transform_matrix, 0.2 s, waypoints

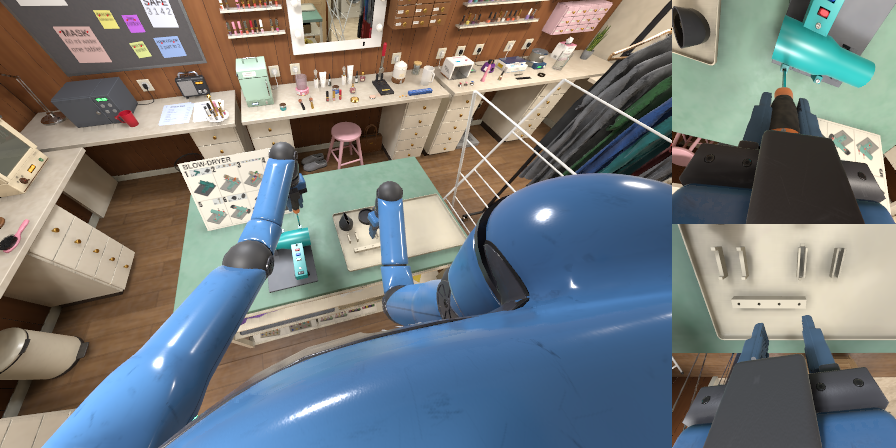R 440 -370 122, 0 0 -100, 0 -100 0, 42. L 621 -110 220, 1 0 -100, 2 100 0, 30. Base. Camera 94 -30 860, 50 -23 -83, -42 -91 0
right matrix: 1.000 0.001 0.001 0.440 0.001 -1.000 -0.001 -0.370 0.001 0.001 -1.000 0.122; gripper: 0.042
left matrix: -1.000 0.021 0.005 0.621 0.021 1.000 0.002 -0.110 -0.005 0.002 -1.000 0.220; gripper: 0.030
base: 0.000 0.000 0.000

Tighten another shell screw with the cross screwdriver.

right matrix: 1.000 0.001 0.000 0.441 0.001 -1.000 -0.001 -0.370 0.000 0.001 -1.000 0.122
left matrix: -0.999 -0.054 0.003 0.622 -0.054 0.999 -0.001 -0.110 -0.003 -0.001 -1.000 0.230; gripper: 0.000
base: 0.000 0.000 0.001
